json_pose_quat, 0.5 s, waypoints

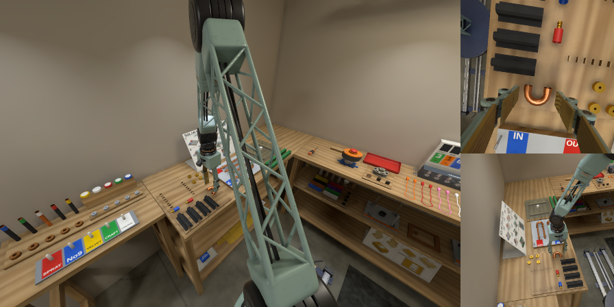R 640 -285 74, 0 0 -100, 100 -1 0, 80. Base. Camera 43 147 759, 60 -60 -53, -71 -71 0
{"arm": {"position": [0.640, -0.285, 0.074], "rotation": [0.001, 0.709, 0.705, 0.000], "gripper": 0.080}, "base": [0.000, 0.000, 0.000]}

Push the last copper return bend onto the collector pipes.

{"arm": {"position": [0.641, -0.286, 0.039], "rotation": [-0.002, 0.703, 0.711, -0.001], "gripper": 0.040}}
